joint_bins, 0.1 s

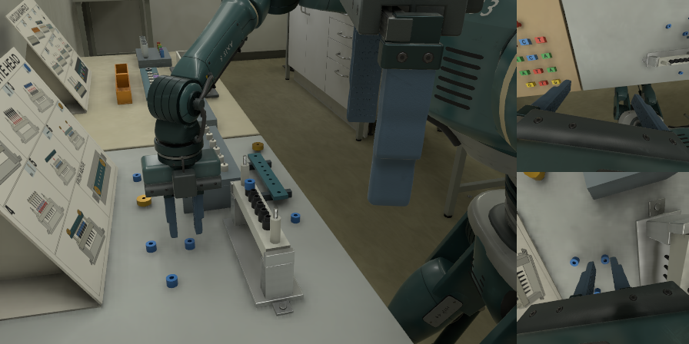R joints 100 3 -122 76 -71 63 -44, 484 13 39, 0 0 -100, -94 -34 0, 28. L joints 19 119 11 121 131 -100 33, 273 351 341, 0 0 -100, 0 -100 0, 110. Torso joints 408. Base. Camera 325 633 458, 7 -89 -46, -100 -7 0

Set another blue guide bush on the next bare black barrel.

127 128 127 129 127 127 129 64 128 128 128 128 128 128 128 255 128 128 128 128
